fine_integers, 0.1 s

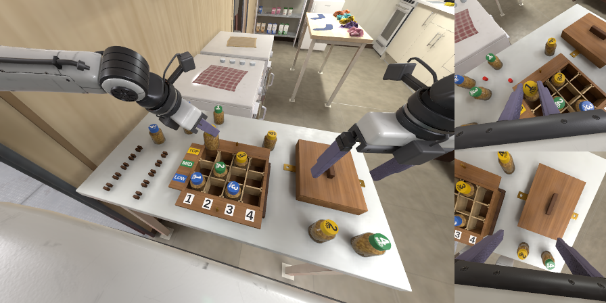R 397 -199 188, 11 2 -99, 21 -98 0, 128. L 470 161 175, 50 -29 -81, -49 -87 0, 34. Base. Head 15 51. Camera 143 20 500, 61 16 -78, 26 -97 0
39690,-19904,18786,-31084,-3226,-1680,12800,46973,16120,17456,27596,-7281,8823,3389,0,0,0,2601,8918

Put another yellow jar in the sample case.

39750,-19919,18772,-31098,-3225,-1689,12800,45862,16862,15843,27590,-7486,8748,2997,-21,6,2,2586,8912
